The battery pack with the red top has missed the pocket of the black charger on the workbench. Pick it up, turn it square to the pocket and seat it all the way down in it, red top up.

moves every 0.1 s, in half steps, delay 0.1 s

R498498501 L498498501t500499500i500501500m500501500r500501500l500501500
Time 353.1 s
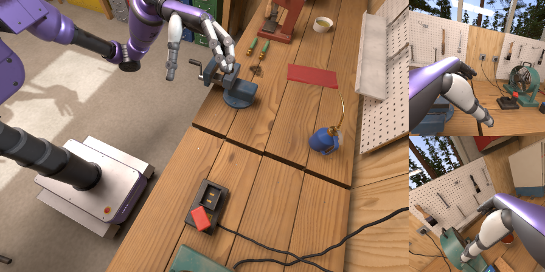C562 R441566196587547514519493402168t526482716i537682718m507683719r478684713l451681680e314608145 L491606367506558419409537520168t526518716i537318718m507317719r478316713l451319680e390674467

L497498490500498500500t500491501i500509501m500509500r500509500l500506504
R497498502 L495498473503496501500t500487501i500514501m500512500r500512500l500508504
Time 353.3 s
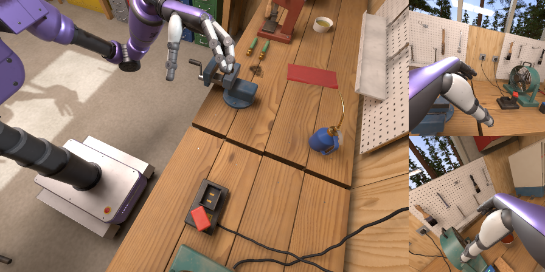C562 R441567196587547514519494402168t526482716i537682718m507683719r478684713l451681680e314608145 L491606367506558419409537520168t526517716i537319719m507318719r478317713l451321681e390674467

L492496449505492501500t500485501i500513500m500512500r500512500
L492492428507490503500t500487500i500511500m500512500r500512500
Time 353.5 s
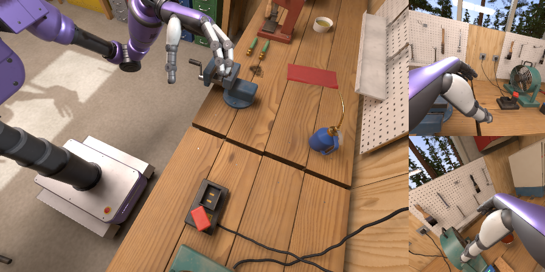C562 R441567197587547514519494402168t526482716i537682718m507683719r478684713l451681680e314608145 L491606363507559420408536518152t526507717i537330720m507327719r478326713l451326684e391674466

L490494413508488502500t500487500i500512500m500512500r500512500e555492448
L490496401508486502500t500488500i500512500m500512500r500512500l500502501e561492431
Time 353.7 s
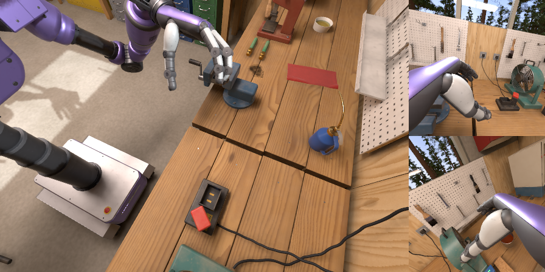C562 R441567196587547514519493402168t526482716i537682718m507683719r478684713l451681680e314608145 L491606355509562422407533515136t527498718i537337719m507335719r478334713l451328684e395672464

L487494393508484502500t500487500i500512500m500512500r500512500e565490419
L486494394510484501500t500488500i500512500m500512500r500512500e569486409
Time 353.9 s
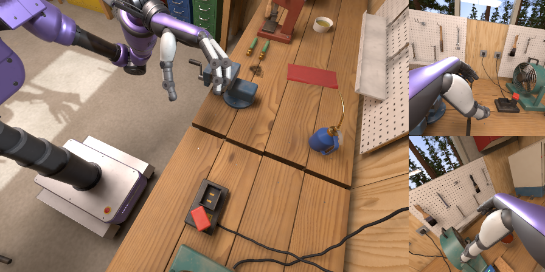C562 R441567196587547514519493402168t526482716i537682718m507683719r478684713l451681680e314608145 L490606344513565425406531510120t526491718i537346719m507343719r478342713l451329685e401672457

L486496394511486503500t500490500i500512500m500512500r500512500l501505503e568484399
L486498392511486503500t500491500i500511500m500512500r500512500l501512505
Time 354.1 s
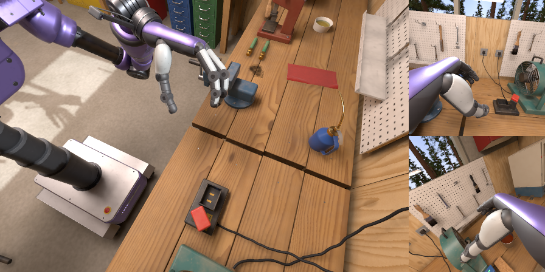C562 R441567196587547514519493402168t526482716i537682718m507683719r478684713l451681680e314608145 L489606332518568429405530505104t526483718i537354719m507351719r478350713l451330685e409670448

R498496501 L486500392511488503500t500493500i500505500m500505500r500505500l501519505
L484504393511488503500t500498500i500503500m500505500r500505500l500522503
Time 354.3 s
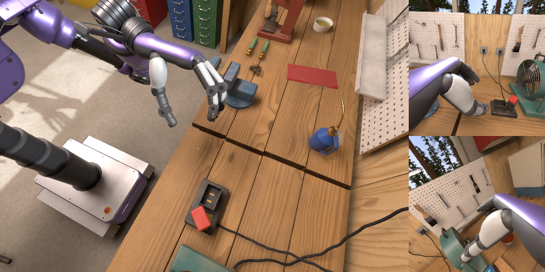C562 R441567196587547514519493402168t526482716i537682718m507683719r478684713l451681680e314608145 L489607321521571433404528499092t526477718i537361719m507358719r478358713l452338689e416667436

L484506393510486505500t500499500m500504500r500503500l500515501
L486508392510484505500i500502500m500501500
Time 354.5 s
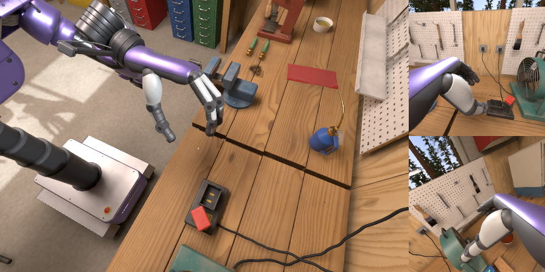C562 R441567196587547514519493402168t526482716i537682718m507683719r478684713l451681680e314608145 L488608310524574438404527494089t526476718i537361719m507360719r478359713l452354691e421665423

L488510391513484506500t500490499i500507499m500502499
L489514392515482505500t500498500i500502500m500501500l500501500e529454389
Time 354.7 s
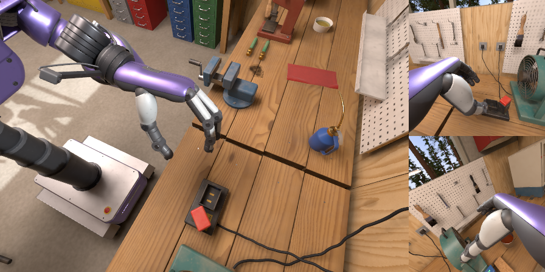C562 R441567196587547514519493402168t526482716i537682718m507683719r478684713l451681680e314608145 L487609298527577443404525487087t527475718i537363719m507361719r478361713l452357691e425661409

L491520396516480507500t500490500i500504500m500504500e540434411
L493526399517478509500t500504501i500496501m500500501e530436407
